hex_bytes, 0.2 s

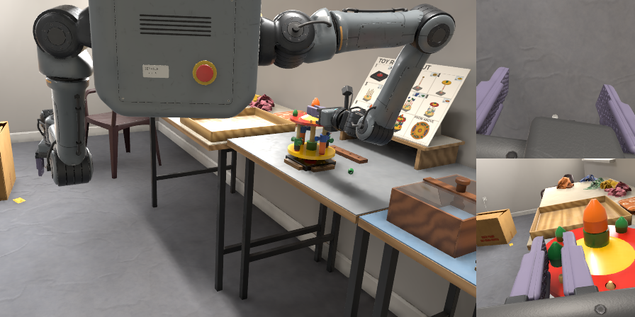R 262 289 1370, -47 1 88, 88 0 47, 18. L -610 546 1370, -13 97 20, 99 11 8, 94. Base. Camera 1300, 1 32 95, 100 -4 0

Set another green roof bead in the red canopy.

7587F57F9800800800FF1800800800800800800000800800800
